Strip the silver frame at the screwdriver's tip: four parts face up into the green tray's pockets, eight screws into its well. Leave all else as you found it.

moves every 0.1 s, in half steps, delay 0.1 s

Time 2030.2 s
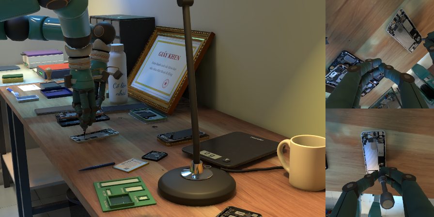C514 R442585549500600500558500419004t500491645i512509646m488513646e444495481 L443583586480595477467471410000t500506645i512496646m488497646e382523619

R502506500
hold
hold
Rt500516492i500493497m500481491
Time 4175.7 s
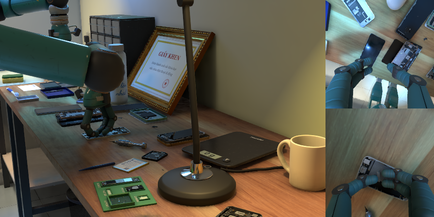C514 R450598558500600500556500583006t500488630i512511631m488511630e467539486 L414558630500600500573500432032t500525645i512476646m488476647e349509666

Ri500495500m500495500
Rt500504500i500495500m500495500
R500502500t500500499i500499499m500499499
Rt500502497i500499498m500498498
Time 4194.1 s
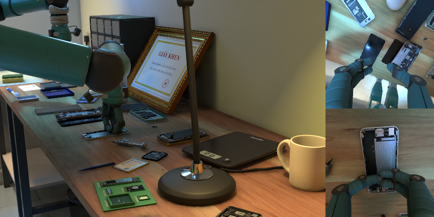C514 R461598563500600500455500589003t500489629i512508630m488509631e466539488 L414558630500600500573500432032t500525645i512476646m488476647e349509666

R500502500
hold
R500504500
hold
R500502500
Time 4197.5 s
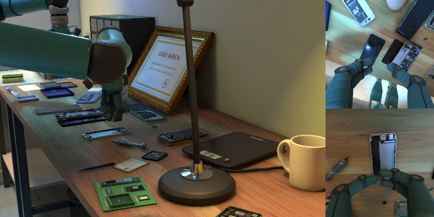C514 R462586558500600500454500589002t500489629i512507631m488509631e468534482 L414558630500600500573500432032t500525645i512476646m488476647e349509666

R522500409500498500500
R522500409500496500500
R520500410
R520500410498498500500
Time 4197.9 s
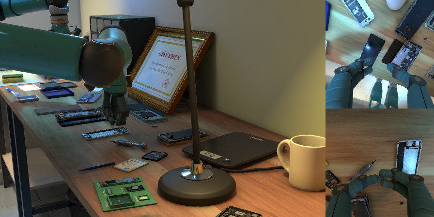C514 R467586539500600500452500588002t500489629i512507631m488509631e467531462 L414558630500600500573500432032t500525645i512476646m488476647e349509666

R522500409498496500500
R522500409e474466413
R520500410500498500500
R520500410500498502500
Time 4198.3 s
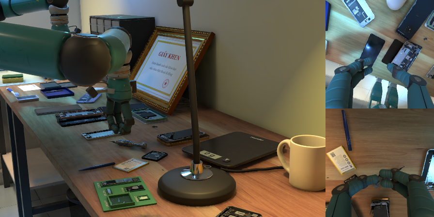C514 R471586520500600500451500587002t500489629i512507631m488509631e461525443 L414558630500600500573500432032t500525645i512476646m488476647e349509666

R522500409500496500500
R522500409
R520500410500498500500
R520500410500496500500
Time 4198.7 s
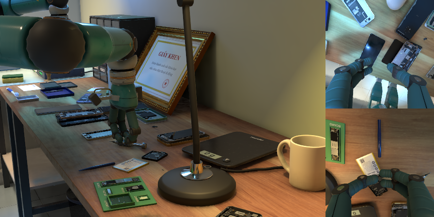C514 R475586500500600500449500586002t500489629i512507631m488509631e452516428 L414558630500600500573500432032t500525645i512476646m488476647e349509666

R521500407
R521500407500498500500
R522498409500498500500
R520498410500496500500
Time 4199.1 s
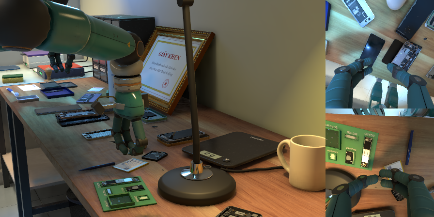C514 R480586481500600500447500585002t500489629i512507631m488509631e441504419 L414558630500600500573500432032t500525645i512476646m488476647e349509666

R520500410
R520500410500498500500
R519500416500496500500
R516502426
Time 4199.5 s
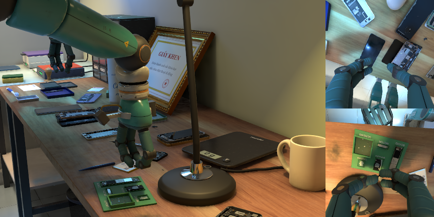C514 R483586464500600500445499584002t500489629i512507631m488509631e435496416 L414558630500600500573500432032t500525645i512476646m488476647e349509666

R511516454
R505526481498500498500
R501520496
hold
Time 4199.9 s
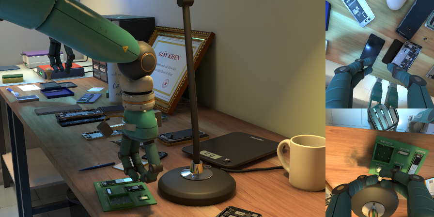C514 R486589453500600500444500583002t500489629i512507631m488509631e433494416 L414558630500600500573500432032t500525645i512476646m488476647e349509666

R500500500
hold
R500502500
R500512500500498500500
R500522498
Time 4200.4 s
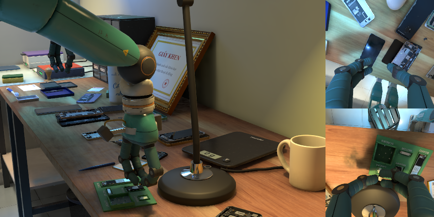C514 R486591453500600500444500583002t500489629i512507631m488509631e433495416 L414558630500600500573500432032t500525645i512476646m488476647e349509666

R500524498500498500500
R500520498500498500500
R500516498
R500512500
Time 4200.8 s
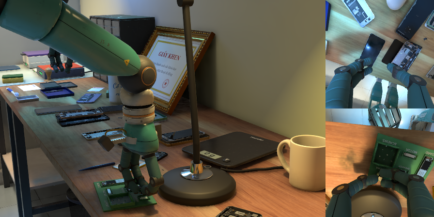C514 R486595453500600500442500582002t500489629i512507631m488509631e434497416 L414558630500600500573500432032t500525645i512476646m488476647e349509666

hold
hold
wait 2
R502502500
R502504500
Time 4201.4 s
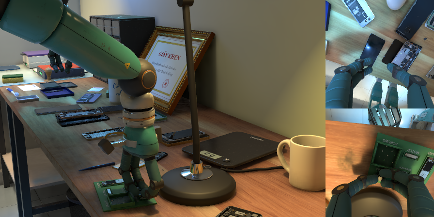C514 R486596453500600500443500582002t500489629i512507631m488509631e435498416 L414558630500600500573500432032t500525645i512476646m488476647e349509666

R500504500500502500500
hold
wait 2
R500502500
R500504500
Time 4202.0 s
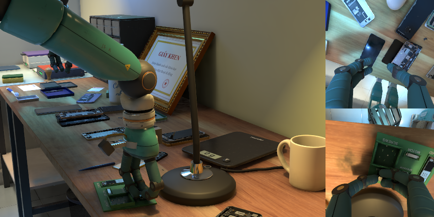C514 R486597453500600500443500582002t500489629i512507631m488509631e435498416 L414558630500600500573500432032t500525645i512476646m488476647e349509666

hold
hold
Rt500502499m500496498
Rt500501499i500500499m500499499
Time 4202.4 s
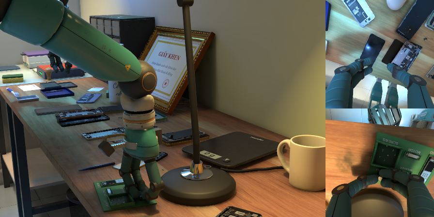C514 R486597453500600500443500582002t500489630i512507631m488509631e435498416 L414558630500600500573500432032t500525645i512476646m488476647e349509666

Rt500499500i500501500m500501500
Rt500498500i500503500m500503500
Rt500496500i500504500m500504500
Rt500495500i500506500m500505500
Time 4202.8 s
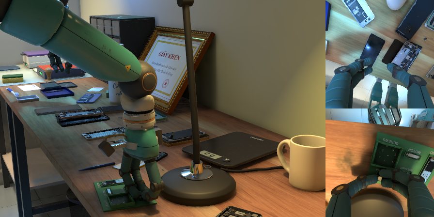C514 R486597453500600500443500582005t500487630i512508631m488510631e435498416 L414558630500600500573500432032t500525645i512476646m488476647e349509666

Rt500498500i500505501
Ri500504501
Ri500503501
hold
Ri500502501
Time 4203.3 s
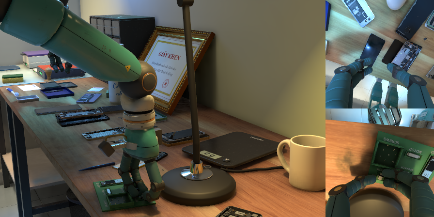C514 R486597453500600500443500582012t500484630i512513631m488514631e435498416 L414558630500600500573500432032t500525645i512476646m488476647e349509666

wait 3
R500498500i500501501
R500488500
R502476502
R509458507i500501499
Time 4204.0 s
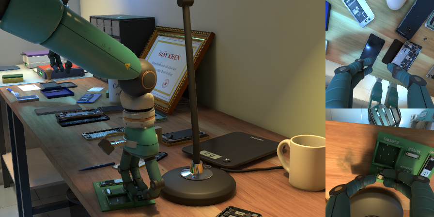C514 R486595453500600500443500582013t500484630i512514632m488514631e435498416 L414558630500600500573500432032t500525645i512476646m488476647e349509666

R516446512i500500499
R518442513
R516450512
R509470507
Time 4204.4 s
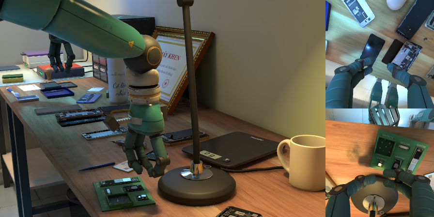C514 R490583455500600500443501582013t500484630i512515631m488514631e434494416 L414558630500600500573500432032t500525645i512476646m488476647e349509666

hold
hold
hold
R493478497t500492500i500508499m500508499
R487456494t500484500i500516499m500516499
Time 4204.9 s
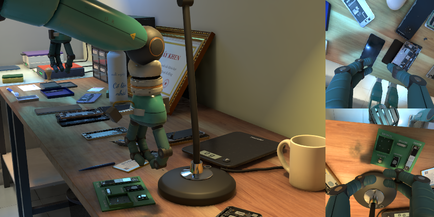C514 R490582456500600500443501582013t500484630i512515631m488514631e434494416 L414558630500600500573500432032t500525645i512476646m488476647e349509666

R485444492t500482502i500517501m500518501
R483444493t500488502e471470495
R483442493
R483444493t500498500
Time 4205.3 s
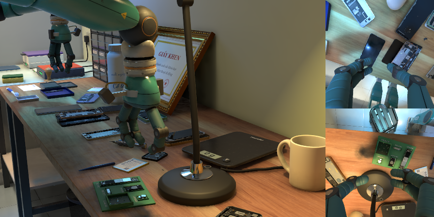C514 R487570454500600499443501582048t500467631i512531632m488532632e426486415 L414558630500600500573500432032t500525645i512476646m488476647e349509666

R485448492t500500499
R487458494
R491476497502500502500
hold
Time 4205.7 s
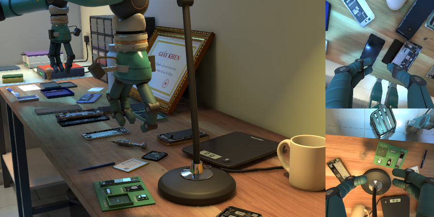C514 R484561453500600499443501582050t500466631i512532632m488533632e422482415 L414558630500600500573500432032t500525645i512476646m488476647e349509666

hold
hold
hold
hold
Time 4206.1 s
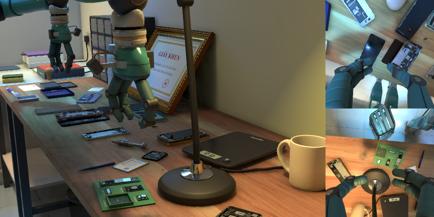C514 R483560453500600500443500582050t500466631i512532632m488533632e422481415 L414558630500600500573500432032t500525645i512476646m488476647e349509666

hold
hold
hold
hold
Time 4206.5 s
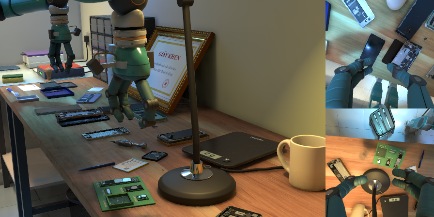C514 R483560453500600500443500582050t500466631i512532632m488533632e422481415 L414558630500600500573500432032t500525645i512476646m488476647e349509666

hold
hold
hold
hold
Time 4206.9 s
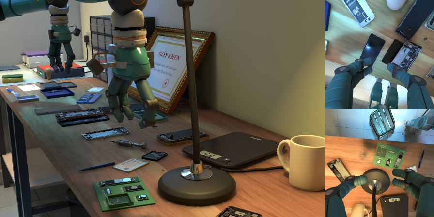C514 R483560453500600500443500582050t500466631i512532632m488533632e422481415 L414558630500600500573500432032t500525645i512476646m488476647e349509666

done
